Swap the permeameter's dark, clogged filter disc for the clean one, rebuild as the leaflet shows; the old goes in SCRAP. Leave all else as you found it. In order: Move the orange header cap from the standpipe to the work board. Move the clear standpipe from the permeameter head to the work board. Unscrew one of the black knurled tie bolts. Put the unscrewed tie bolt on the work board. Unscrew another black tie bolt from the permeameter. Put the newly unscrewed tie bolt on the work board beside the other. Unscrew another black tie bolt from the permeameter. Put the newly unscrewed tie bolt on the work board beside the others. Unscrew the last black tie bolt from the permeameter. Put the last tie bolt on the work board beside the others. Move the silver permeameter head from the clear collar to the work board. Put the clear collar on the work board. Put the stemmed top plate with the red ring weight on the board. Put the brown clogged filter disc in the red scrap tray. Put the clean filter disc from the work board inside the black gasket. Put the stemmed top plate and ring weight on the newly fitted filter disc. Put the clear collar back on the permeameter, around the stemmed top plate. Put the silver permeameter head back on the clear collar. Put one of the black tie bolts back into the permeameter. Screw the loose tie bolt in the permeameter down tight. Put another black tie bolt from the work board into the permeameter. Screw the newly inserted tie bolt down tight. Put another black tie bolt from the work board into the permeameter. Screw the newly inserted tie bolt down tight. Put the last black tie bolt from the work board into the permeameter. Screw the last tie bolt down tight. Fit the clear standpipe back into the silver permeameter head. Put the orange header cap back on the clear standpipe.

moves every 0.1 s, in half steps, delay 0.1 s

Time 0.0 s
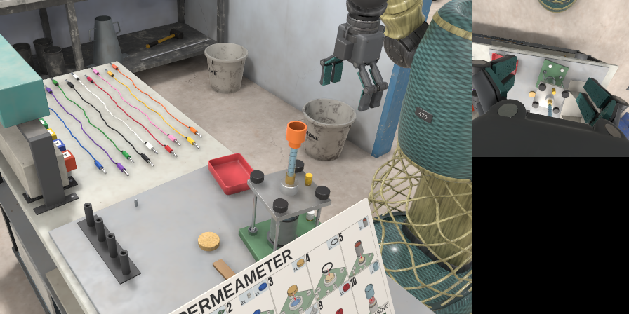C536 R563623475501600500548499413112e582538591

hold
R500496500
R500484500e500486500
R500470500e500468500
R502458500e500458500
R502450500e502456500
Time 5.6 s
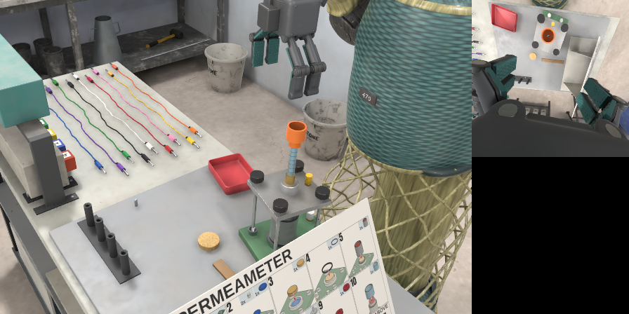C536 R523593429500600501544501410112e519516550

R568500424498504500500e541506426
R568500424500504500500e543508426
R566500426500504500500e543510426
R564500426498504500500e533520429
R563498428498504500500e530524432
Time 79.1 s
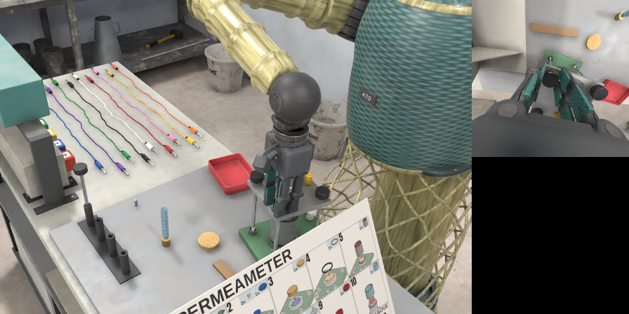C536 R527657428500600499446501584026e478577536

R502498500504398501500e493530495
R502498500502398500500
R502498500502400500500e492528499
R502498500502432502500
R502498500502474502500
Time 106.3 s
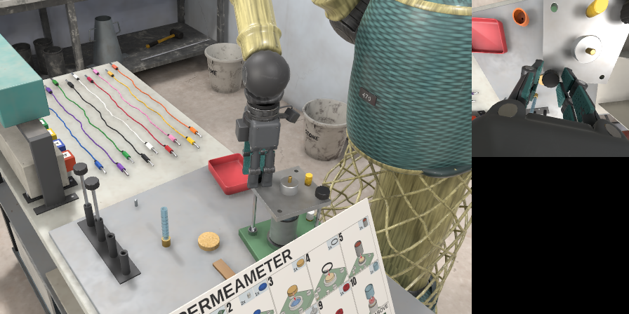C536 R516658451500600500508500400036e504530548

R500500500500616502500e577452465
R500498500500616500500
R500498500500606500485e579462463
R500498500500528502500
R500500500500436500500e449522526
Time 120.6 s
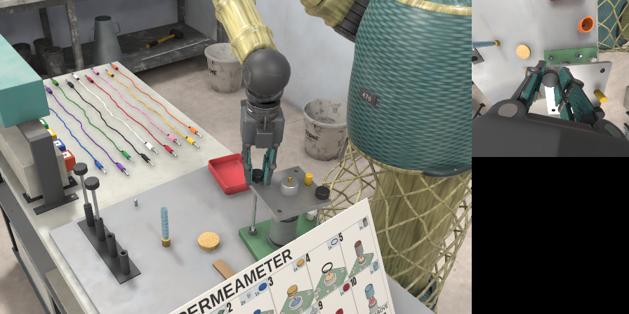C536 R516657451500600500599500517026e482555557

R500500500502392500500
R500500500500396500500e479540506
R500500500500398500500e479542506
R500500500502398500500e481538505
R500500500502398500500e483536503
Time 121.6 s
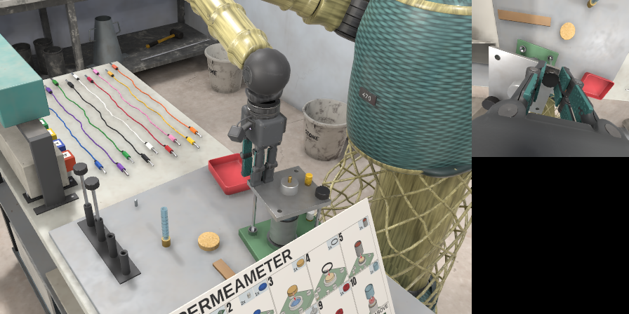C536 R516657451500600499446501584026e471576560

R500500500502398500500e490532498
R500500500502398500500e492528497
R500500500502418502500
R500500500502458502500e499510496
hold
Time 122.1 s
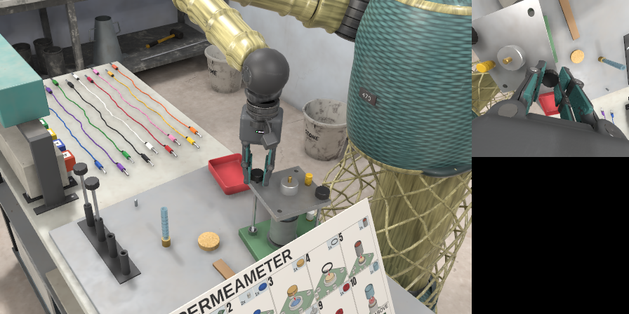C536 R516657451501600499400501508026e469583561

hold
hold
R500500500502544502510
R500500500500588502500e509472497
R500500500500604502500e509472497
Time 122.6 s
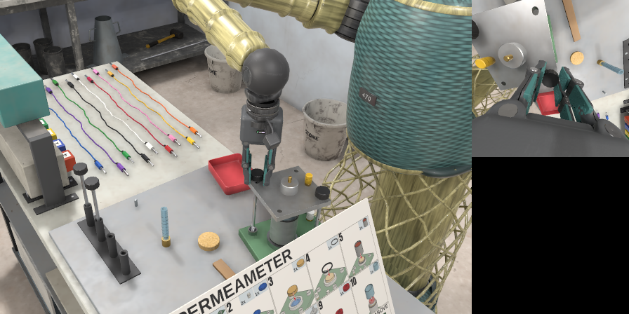C536 R516657451501600500401501516026e469583560

R500500500500606500500e511470496
R500498500500606500500e513466496
R502498500500604502500e513466496
R502498500500604502500
R502500498500604500500e515466496
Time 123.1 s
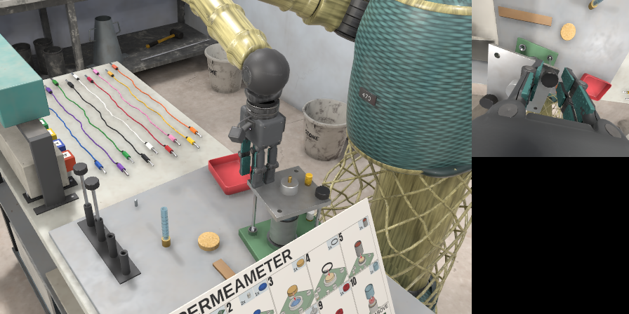C536 R516657451500600500459500591036e472574560

R500500500498606500500
R500500500498606500500e514466498
R500496500500604500500
R500500500500604500500e519464493
R500500498500604500500
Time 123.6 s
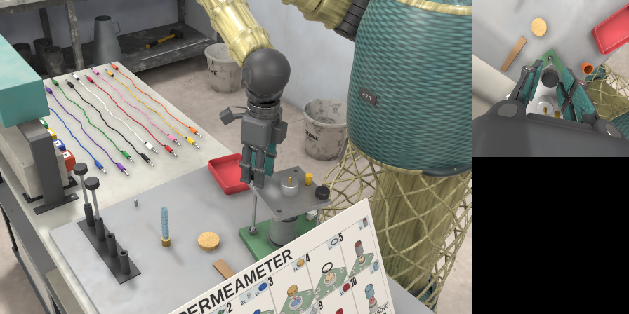C536 R516657451500600500555500584036e476564559

R502500500500604500500e523460494
R500498500498604502500e523460494
R500498500498604502500
R500498500500606500500e530454489
R502500500500608500500
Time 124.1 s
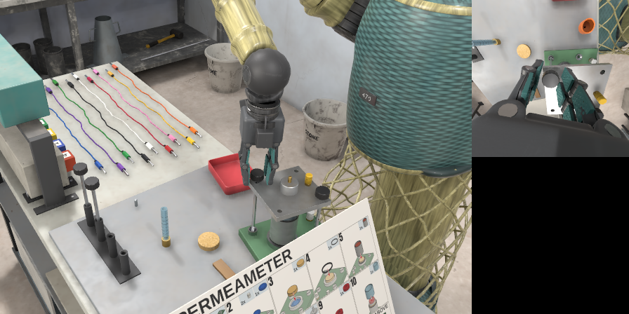C536 R516657451500600500600500499036e483552557

R500500500498608500500e537452486
R500498500498608500500
R500498500500582500484e533462487
R500498498500498500500
R500500500500424500500e465542514
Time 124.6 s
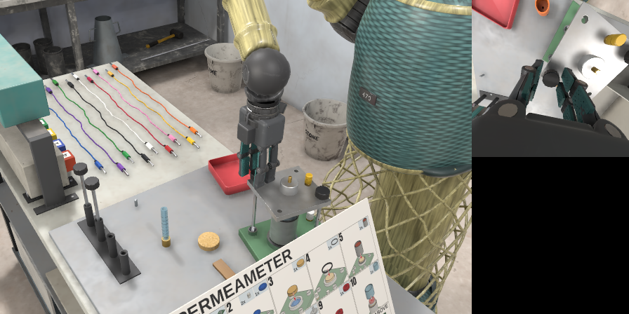C536 R516657451500600500557500418037e493540553

R500500500500394500500
R500500500500390500500e459556515
R500500500502390500500
R500500500502392500500e466550510
R500498500502394500500
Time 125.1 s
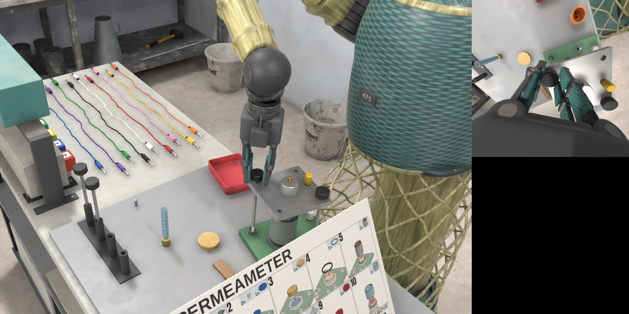C536 R516657451500600500600500493026e484552557

R500498500502396500500e473546505
R500498500502396500500
R500498500500396498500e476544508
R500498500500396498500e477546506
R500498500502394500500e481540503
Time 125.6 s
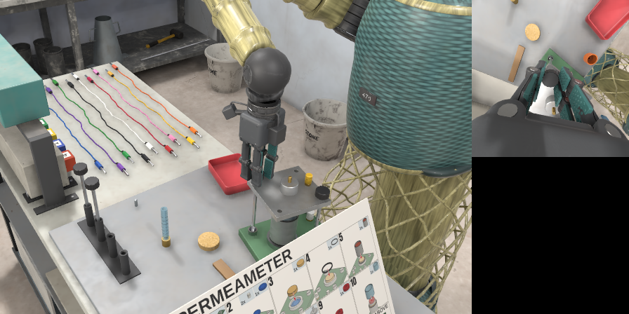C536 R516657451500600500560500580026e477564559

R500496500502394500500e483538503
R500496500502396498500
R500496500502396498500e485534504
R500496500502396500500
R500496500502396500500e487532502
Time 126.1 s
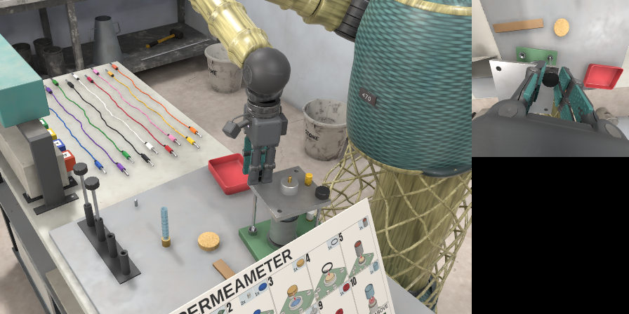C536 R516657451500600500465500594026e472574560

R502498500502396500500
R502500500500396500500e489532502
R502500500500394500500e489534502
R502500500502414498500
R500500500502458500500
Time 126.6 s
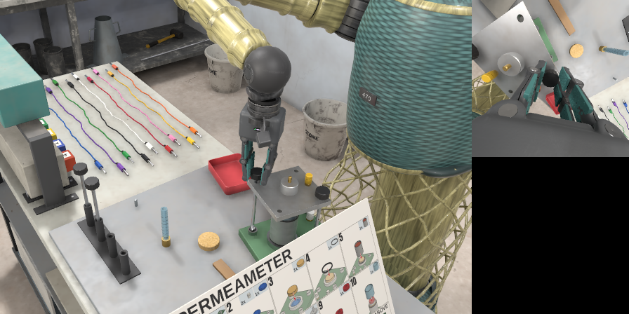C536 R516656451500600500402500521026e469583560

R500498498500490500500
hold
hold
R500484500e500498502
R502464500500504500500e503486505
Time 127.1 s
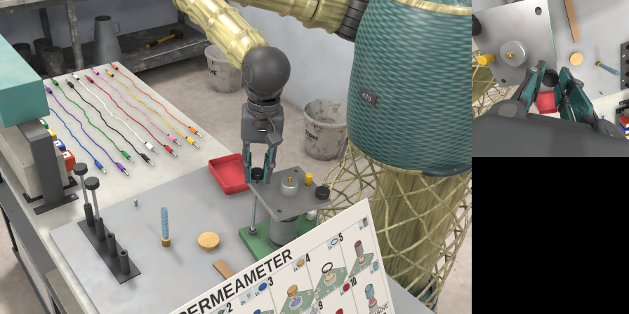C536 R516656451500600500400500503026e469583560

R502440500500530500500e511462508
R502420500500560500500e517444509
R502404500500578500500e522430512
R502396500500584500500e528422513
R502392500500584500500e534420514
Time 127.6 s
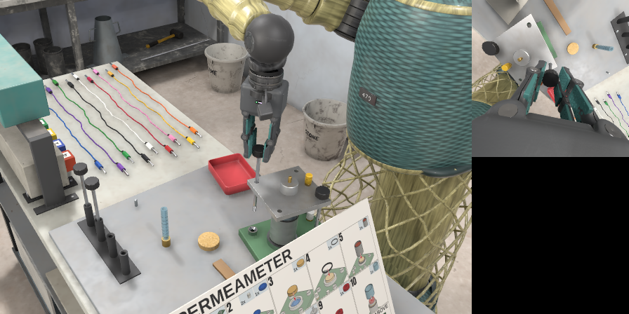C536 R516638451500600500409500541026e472572562

R498390500500584500500e536420514
R488398498500586500500e538424515
R475410494500586502500e536434514
R447436489500586502500e529452511
R420462482500586500500e519466505
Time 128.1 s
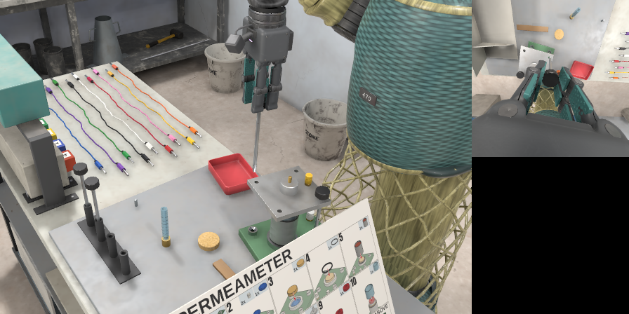C536 R514610450500600500467500594026e482551566

R402488477498584500500e512482500
R397508476498584502500e507490493
R396522478500584502500e504498487
R398528478500584502500e503500482
R398534478500586502500e502506478
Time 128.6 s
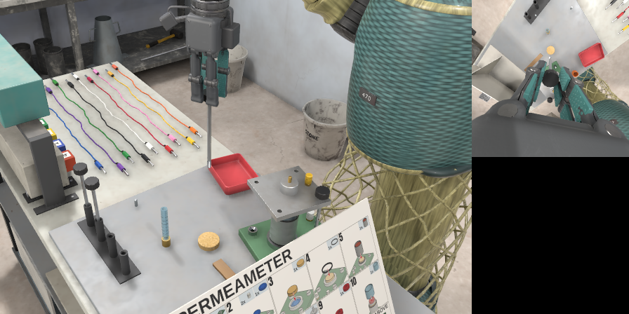C536 R488607445501600500546499589026e485547565

R400538479500586502500e501508472
R402542479500584502500e500512467
R402542477498584502500e500514464
R404548477498586502500e499520459
R408556480500586502500e497526457
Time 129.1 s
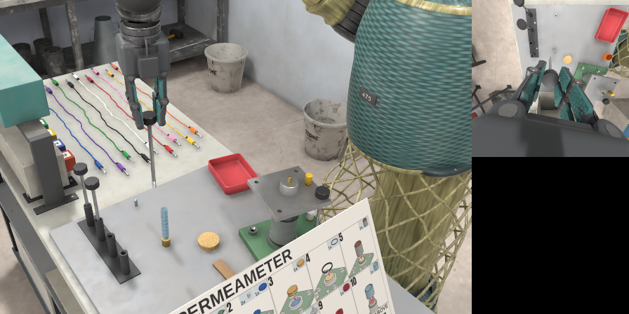C536 R460618439501600500596499527026e485549557

R418568482500584502500e495530457
R432576484500584502500e495530459
R455580490500578502500e496526467
R477576494500568502500e496520479
R492560497500540502500e496516487
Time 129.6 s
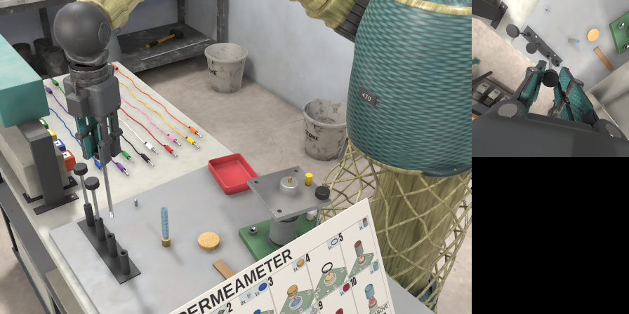C536 R440636435501600500586499449026e484557546

R500540500e495512495
R502520500
R502506500500500500500
hold
hold
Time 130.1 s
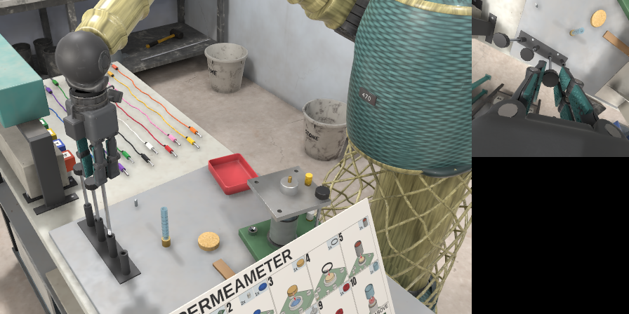C536 R439646435500600500576500435026e483560544

hold
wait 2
R500500500
R500504502
R500508502
R502508500
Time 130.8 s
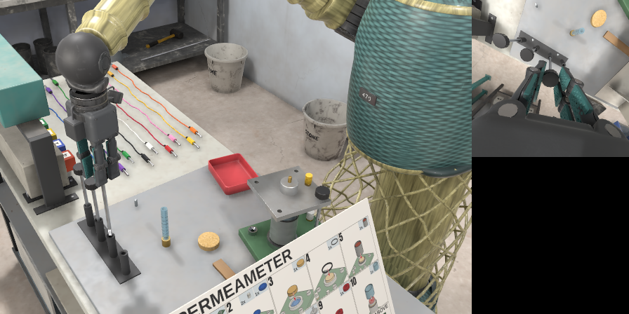C536 R439647435500600500576500435026e483560544

R502508500
R500508500
R500506500
hold
hold
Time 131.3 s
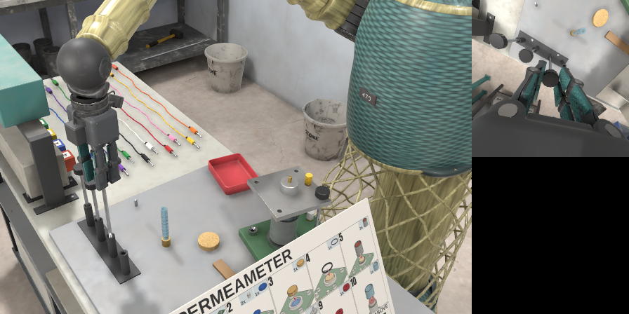C536 R439649435500600500576500435026e483561544

hold
R500500500
R500504500
R500518500
R500534500
R500544500
R500542500e490520498
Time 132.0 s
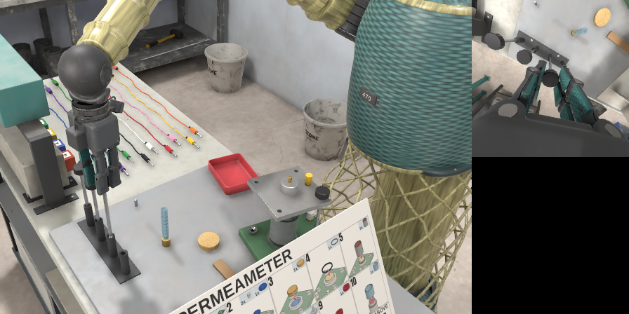C536 R439653435500600500576500435026e482563543

R502530500e492516501
R502520500e496510499
R500516500e498508498
R500514498e498508498
R500508498
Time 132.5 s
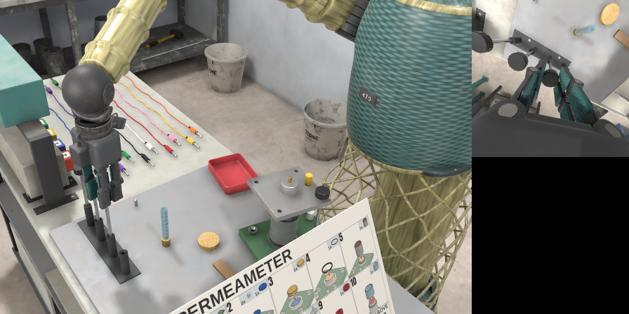C536 R439661435500600500576500435026e480566542

R500502500500500500511
hold
hold
hold
hold
